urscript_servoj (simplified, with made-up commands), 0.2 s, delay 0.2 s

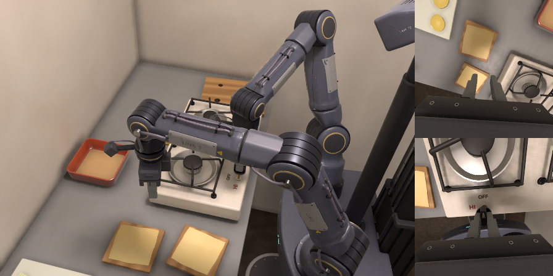R joints -12 17 34 111 -24 71 62, 320 -43 130, -1 1 -100, -9 -100 -1, 13. L joints -27 32 -16 64 -11 90 23, 526 153 215, 0 0 -100, 16 -99 0, 26. Torso joints 452. Base. Camera 331 791 1008, 8 -72 -68, -99 -14 3
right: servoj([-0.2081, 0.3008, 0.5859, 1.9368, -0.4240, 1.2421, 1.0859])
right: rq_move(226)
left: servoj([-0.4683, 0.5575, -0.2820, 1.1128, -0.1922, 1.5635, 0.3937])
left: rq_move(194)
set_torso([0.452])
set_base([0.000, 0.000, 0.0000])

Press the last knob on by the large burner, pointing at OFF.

right: servoj([-0.2015, 0.3010, 0.5815, 1.9463, -0.4268, 1.2284, 1.0798])
right: rq_move(254)
set_base([0.000, 0.000, -0.0001])
